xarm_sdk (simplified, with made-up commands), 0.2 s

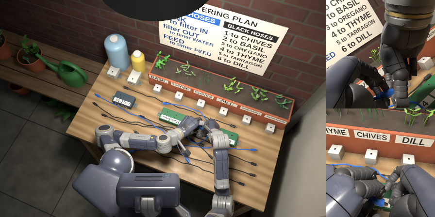R 505 82 969, -20 49 -85, 98 10 -18, 26, tips 16 18 107, 16 75 108, 7 43 70, -10 40 61, -21 39 56. L 502 95 990, 53 -19 -83, -83 7 -55, 6, tips 15 -36 124, 23 -58 125, 6 -57 125, -10 -42 56, -22 -42 51. Base. Camera -24 -114 2372, 33 27 -91, 61 -79 -2
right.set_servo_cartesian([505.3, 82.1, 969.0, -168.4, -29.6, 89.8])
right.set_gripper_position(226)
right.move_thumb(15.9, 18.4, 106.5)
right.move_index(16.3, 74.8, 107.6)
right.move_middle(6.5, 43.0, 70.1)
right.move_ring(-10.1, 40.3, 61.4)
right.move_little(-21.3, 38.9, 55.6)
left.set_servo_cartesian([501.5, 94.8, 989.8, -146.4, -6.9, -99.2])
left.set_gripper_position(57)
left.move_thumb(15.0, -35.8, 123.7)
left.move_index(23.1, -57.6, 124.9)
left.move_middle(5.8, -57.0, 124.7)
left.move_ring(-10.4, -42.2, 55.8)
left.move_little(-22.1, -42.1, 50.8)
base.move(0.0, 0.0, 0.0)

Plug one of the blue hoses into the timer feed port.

right.set_servo_cartesian([505.2, 82.2, 969.0, -168.3, -29.6, 89.8])
right.set_gripper_position(232)
right.move_thumb(16.1, 18.8, 106.4)
right.move_index(16.1, 75.1, 107.0)
right.move_middle(6.5, 43.3, 73.6)
right.move_ring(-10.1, 40.4, 63.4)
right.move_little(-21.3, 38.9, 57.6)
left.set_servo_cartesian([501.6, 94.9, 989.8, -146.3, -6.9, -99.2])
left.set_gripper_position(0)
left.move_thumb(17.1, -55.0, 116.4)
left.move_index(21.9, -48.3, 121.5)
left.move_middle(5.9, -47.6, 120.6)
left.move_ring(-10.6, -42.4, 55.6)
left.move_little(-21.7, -42.1, 50.6)
base.move(-0.1, -0.2, 0.0)
